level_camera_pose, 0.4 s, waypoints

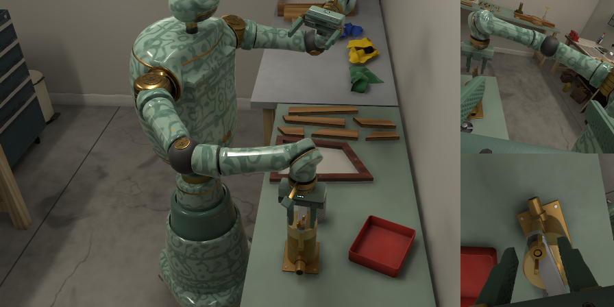R 124 910 941, 1 100 1, -96 0 29, 44. L 191 604 1381, -57 23 -79, -82 -14 56, 110. Base. Camera 1104, -4 59 81, 100 7 0
R531728485501600501404500529044 L548651595443523421418486556110 B500500500

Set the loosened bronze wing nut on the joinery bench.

R531728485501600501404500528000
